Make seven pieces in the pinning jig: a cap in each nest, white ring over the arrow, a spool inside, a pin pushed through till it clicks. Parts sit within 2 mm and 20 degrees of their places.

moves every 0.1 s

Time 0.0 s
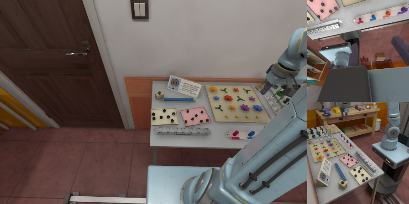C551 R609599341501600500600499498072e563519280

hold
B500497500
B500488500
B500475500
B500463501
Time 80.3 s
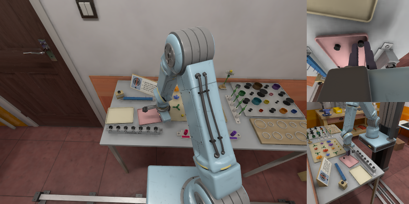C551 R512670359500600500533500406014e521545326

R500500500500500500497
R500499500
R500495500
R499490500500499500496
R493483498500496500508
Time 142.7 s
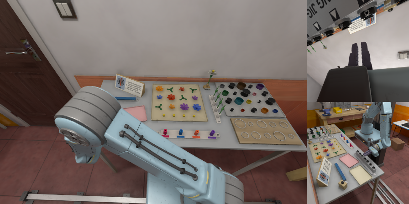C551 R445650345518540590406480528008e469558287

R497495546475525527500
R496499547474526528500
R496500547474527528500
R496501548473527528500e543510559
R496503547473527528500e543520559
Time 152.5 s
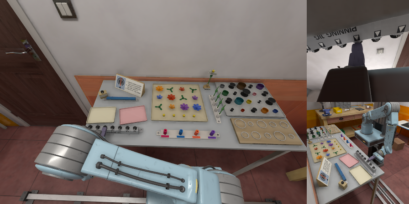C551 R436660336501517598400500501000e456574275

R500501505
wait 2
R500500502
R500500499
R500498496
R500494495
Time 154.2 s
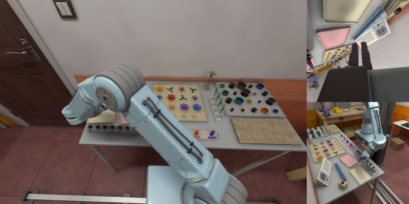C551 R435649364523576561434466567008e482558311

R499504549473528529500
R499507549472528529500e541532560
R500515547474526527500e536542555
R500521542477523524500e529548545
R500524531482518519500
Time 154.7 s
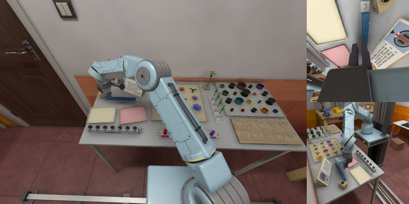C551 R435654390495599511490488599008e501576340

R500525521488512513500
R499520509494506507500
R499514502
R500507500499501500500
hold
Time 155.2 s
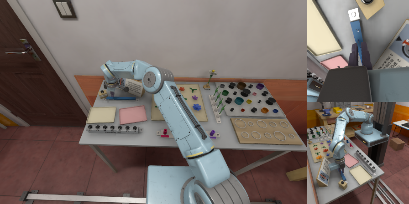C551 R435662396483599501503500600008e504587347

R500501499500500500500
hold
hold
R500502500
R500504500
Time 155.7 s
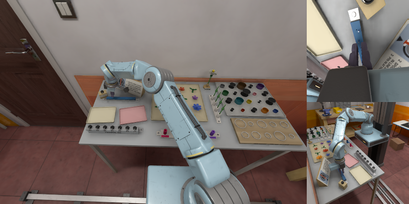C551 R435663395483598501503500600008e504587347

R500506500500499500500
R500506500
R500505501
R500503501501500500492
R500502501
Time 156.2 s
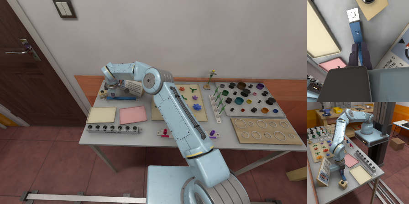C551 R435665396483598501503499600006e504589347

R500500501500500500500
hold
R500499500
R500495500
R500490500
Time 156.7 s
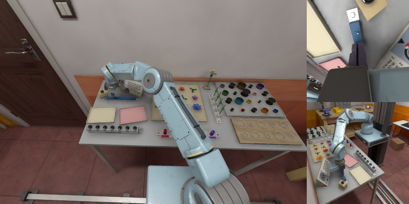C551 R435665396483598501503499600002e504589347

R500483499501500499500
R500477496502498498500
R498474488506494493500
R497475478511489488500
R494480464517482481500
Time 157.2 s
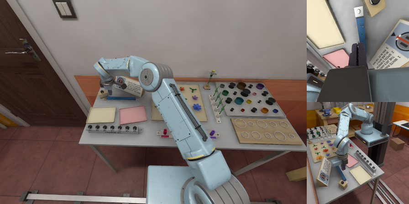C551 R434653391492599509493490599002e501577341

R493485455522476475500
R492493449525474471500e460468448
R492497447527472470500e456476443
R492500447528472470500e455484439
R492500449527473471500e457493439
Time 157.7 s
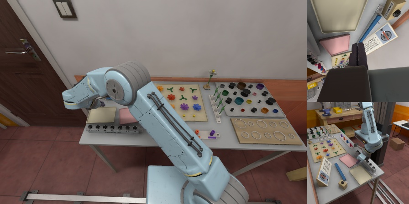C551 R430649365523579557438467572002e481561313

R492500449526473471500
R492501448526473471500
R492505451525475473500
R492509454524476475500
R495512464519481480500
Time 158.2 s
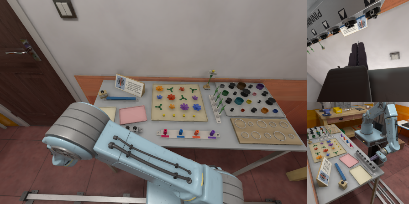C551 R426651338514531594403487519002e461566279

R497514475513487486500
R498513487507493492500
R499511495
hold
R500502500
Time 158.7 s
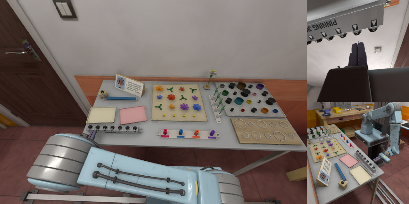C551 R425657331505517598400500505002e455574270

hold
hold
R500503501
R500505501
R500508501
R501509500
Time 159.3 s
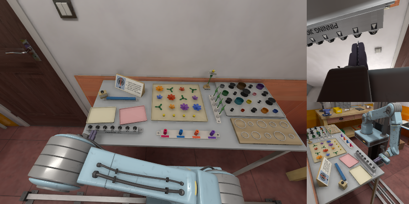C551 R425659331505518598400499505002e454576270

R500508500
R500505500
R500503501
R500501503
R500500504
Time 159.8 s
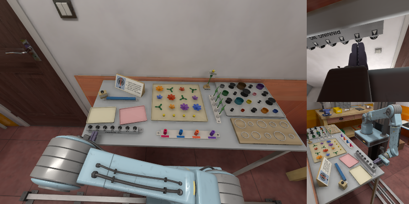C551 R425661332505518598400499505002e454578271

R500500503
R500500503
R500500503
hold
hold
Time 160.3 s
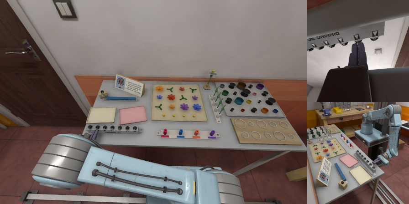C551 R425661333505518598400499505002e454578271

hold
R501500501
R501501503
R501500505
R501500505
R501500505
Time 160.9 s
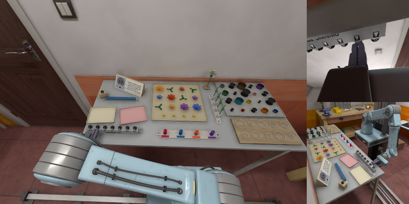C551 R426661335505518598400499505002e454578272

R501501504501500500510
R500500502501500500503
R500500500
R501500499
R502500499
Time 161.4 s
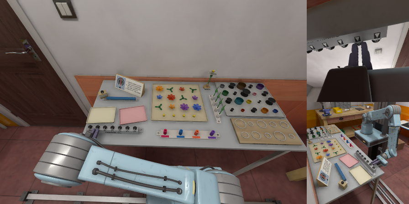C551 R426662335505517598400499505008e454579272

R501498497499499500500e502496502
R499496495500497500500e503494501
R499497497e502496500
Re500500499
hold
R500500500499500500492
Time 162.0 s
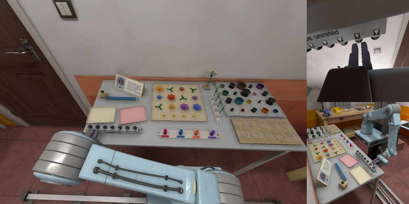C551 R426660334502517599400499503008e454577273

hold
R500500500500500500500
hold
hold
R500499502
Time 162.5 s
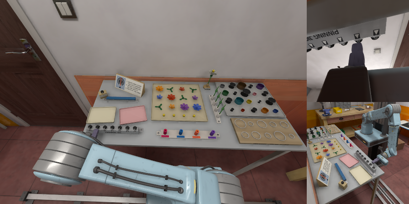C551 R426660334502517598400499502000e454577273

R500500504
R500500506
R500500506
R500500507
R501501507
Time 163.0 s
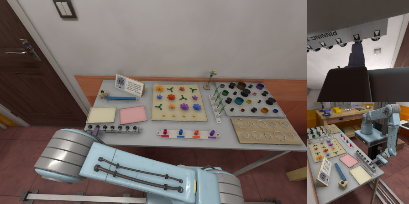C551 R426660336502517598400499502000e454577274

R501501507
hold
hold
hold
R500500502
R500500499
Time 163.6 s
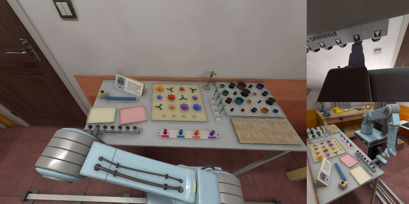C551 R426660336502517598400499502000e455577274

R500498496
R500494495
R500488496
R500484500498502502510
R500481510493507507509
